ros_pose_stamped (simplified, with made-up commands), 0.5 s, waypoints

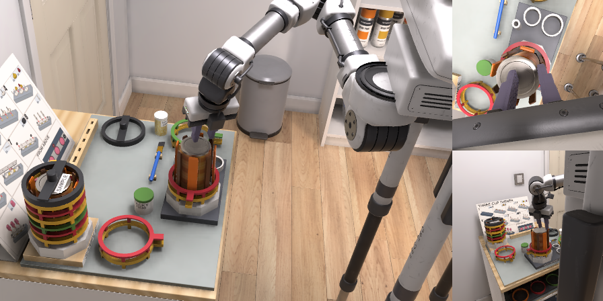R 591 -87 223, 15 -25 -96, -87 -49 -1, 29. Base. Camera 513 894 1005, 2 -77 -64, -99 -9 8
pose: {position: {x: 0.5909, y: -0.0875, z: 0.2230}, orientation: {x: 0.852, y: -0.502, z: 0.128, w: 0.070}}
gripper: {position: 0.0290}
base: {forward: 0.0000, left: 0.0000, turn_left: 0.000}

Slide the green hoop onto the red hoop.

pose: {position: {x: 0.5746, y: -0.2100, z: 0.2174}, orientation: {x: 0.962, y: -0.230, z: 0.146, w: 0.033}}
